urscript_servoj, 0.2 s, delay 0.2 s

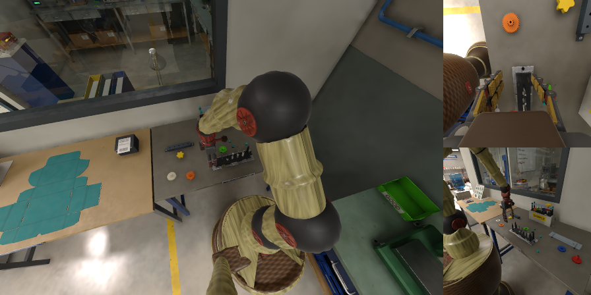R joints -14 -1 36 109 -1 36 -73, 450 102 136, -1 -2 -100, 100 -3 -1, 69. Torso joints 273. Base. Camera 42 171 891, 51 -17 -84, -31 -95 0
servoj([-0.2457, -0.0248, 0.6366, 1.9094, -0.0240, 0.6274, -1.2714])
rq_move(121)
set_torso([0.273])
set_base([0.000, 0.000, 0.0000])

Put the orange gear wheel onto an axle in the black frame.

servoj([-0.4410, 0.0776, 0.6670, 1.8360, 0.0001, 0.5647, -1.0974])
